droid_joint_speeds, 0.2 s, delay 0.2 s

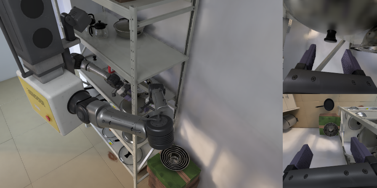R joints -11 105 7 133 98 -77 45, 337 -394 639, 0 0 -100, 0 100 0, 94. L joints 68 24 -96 103 -132 33 -155, 493 -75 480, 28 -71 -64, 93 37 0, 64. Torso joints 667. Base. Camera -324 -844 1484, 58 48 -66, 65 -76 1

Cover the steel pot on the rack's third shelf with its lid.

[0.00, 0.00, 0.00, 0.00, 0.00, 0.00, 0.00, 0.00, 0.00, -0.15, -0.12, -0.24, -0.01, -0.15, 0.02, 0.74, 0.000, 0.000, 0.000, 0.00]
